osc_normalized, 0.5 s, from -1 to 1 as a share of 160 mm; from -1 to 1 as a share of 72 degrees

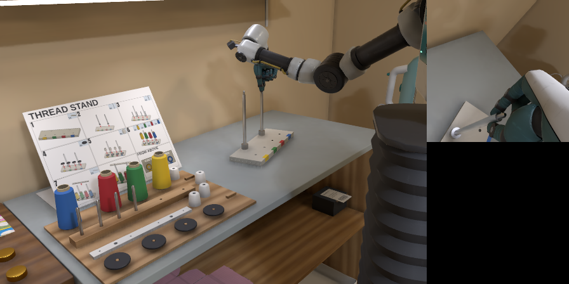R 507 -575 212, 1 0 -100, -17 -99 0, 1, tips 13 35 124, 16 56 126, 6 45 63, -10 42 56, -22 41 51. Base. Camera 232 861 523, 30 -89 -34, -95 -30 -5

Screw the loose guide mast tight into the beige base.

[-0.002, 0.004, -0.001, 0.003, 0.000, -0.044, 1.00, 0.007, 0.002, -0.005, 0.000, 0.000, 0.000, 0.000, 0.000, 0.000, 0.000, 0.000, 0.000, 0.000, 0.000, 0.000, 0.000, 0.000, 0.000]
